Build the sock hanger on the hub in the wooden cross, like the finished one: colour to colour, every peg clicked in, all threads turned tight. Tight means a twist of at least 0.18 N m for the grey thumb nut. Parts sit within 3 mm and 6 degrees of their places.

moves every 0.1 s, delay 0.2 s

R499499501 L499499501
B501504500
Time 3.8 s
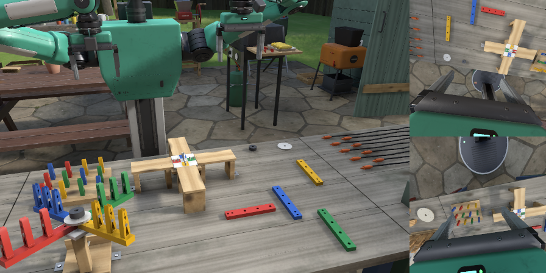C526 R416563485500600500597501522110e325522478 L525550483500600500403500478110e577511559

B503516501
B507531502
B510544502
B512552502
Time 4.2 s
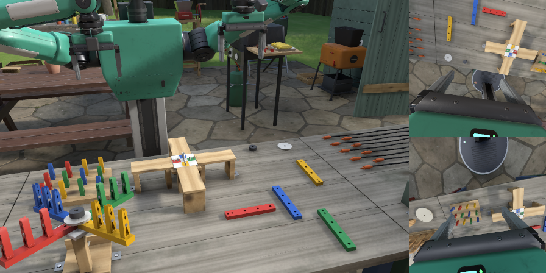C526 R425563485500600500597500523110e332522478 L533550484501600500403501477110e584511559

B512555503
B511552503
B509544502
B507534501
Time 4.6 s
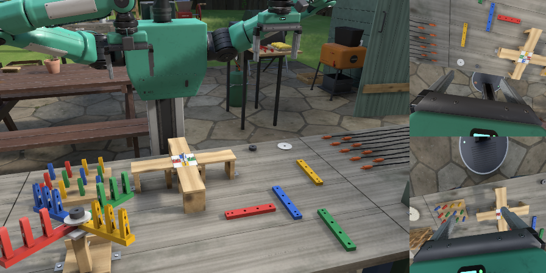C526 R449563485499600500597501523110e357522478 L558551485500600500403500477110e608511561

R496500501 B504520501
hold
hold
L496498501
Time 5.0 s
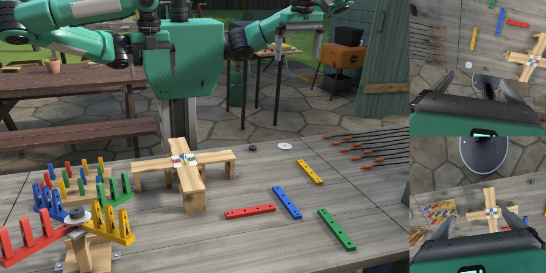C526 R459563486499600500597501524110e367522478 L568551486500600500403500476110e618511561

hold
hold
hold
hold
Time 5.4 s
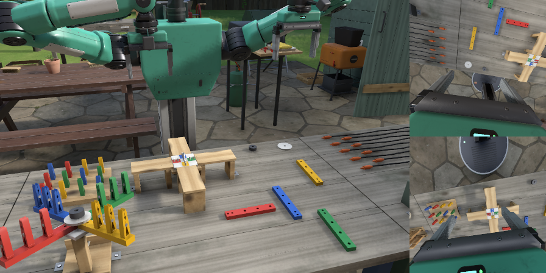C526 R458563486499600500597501524110e367522478 L567550485500600500403500476110e618511561

hold
R487499500 L497510491500500500460
R475499499500500499500 L496523480500500500460
R464500496 L494533471500500500460
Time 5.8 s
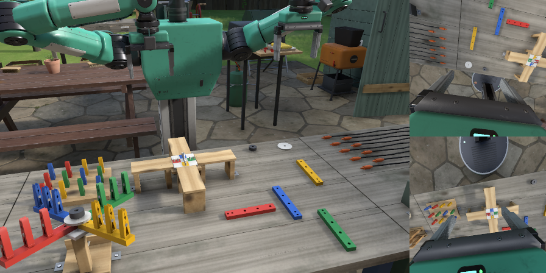C526 R456563486499600500597501524110e365523478 L567552484500600500403500476110e618512560

R457500495e461515523 L493537466500500500460e490507470
R454499496e460516527 L494539464500500500474e488507468
R454499497e463518528 L494539465e487510467
R457499497e468518527 L495540464
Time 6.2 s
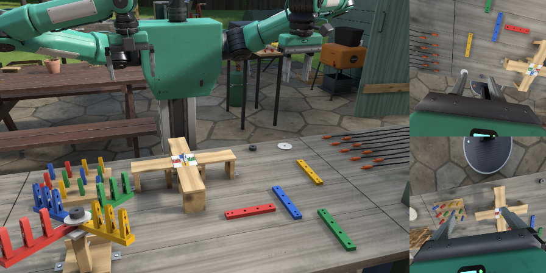C526 R439563483501600500597499524110e349529488 L565568469500600501403500476044e614515548

R463499498e474515525 L495539464
R473499498 L495540464499500499500
R483499499 L494540465
R492499500 L495539464
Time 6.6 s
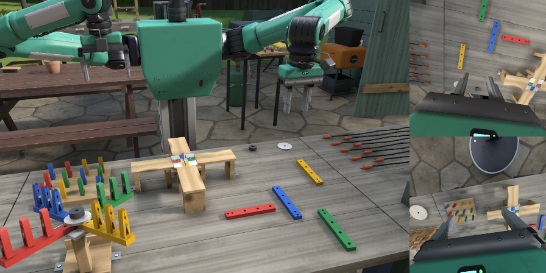C526 R423563481501600500597499524110e336536499 L563586453500600501403500476044e608521533

L495540464e479521468
L495539464e477522469
L495539464e475525469
L495539464
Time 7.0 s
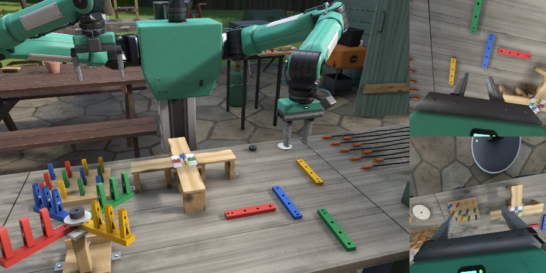C526 R421563481500600500597500524110e335537500 L560606435500600501403500476044e600531519

L494539465
L495538467
L496535470
L497528481
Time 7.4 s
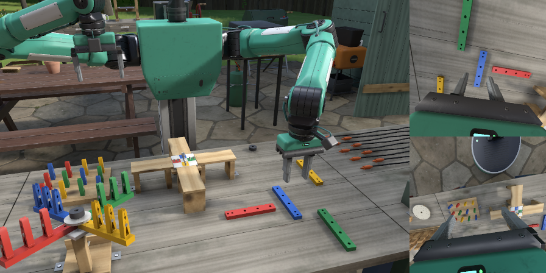C526 R421563481500600500597500524110e335537500 L559621421500600501403500476044e588544506

L499520491
L501509497
hold
L500498501499500500500
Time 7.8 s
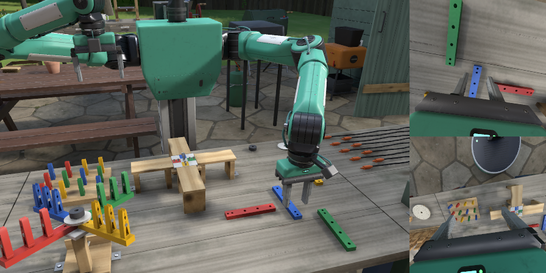C526 R421563481500600500597500524110e335537500 L558631415500600501403500476044e582551502

hold
hold
L501499502
hold
R501498502
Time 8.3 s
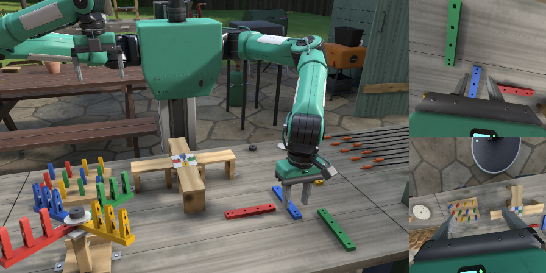C526 R421563481500600500597500524110e335537500 L558631415500600500403500476044e583551502

R502498503
hold
hold
hold
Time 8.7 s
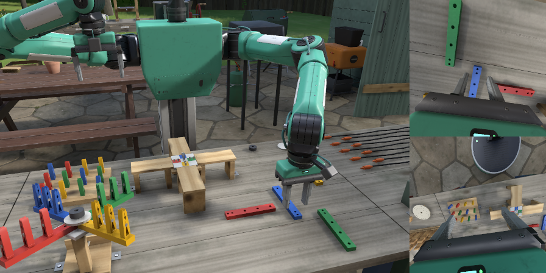C526 R421563481500600500597500524110e335537500 L558631415500600500403500476044e583551502

L502508501
L503516501500500500490
L503518501
L502513501
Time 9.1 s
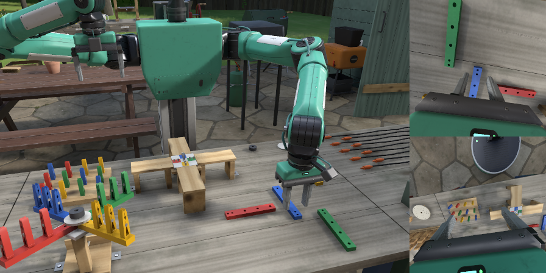C526 R421563481500600500597500524110e335537500 L559635415500600500403500476034e582553502

L501508502
L500504501
hold
hold
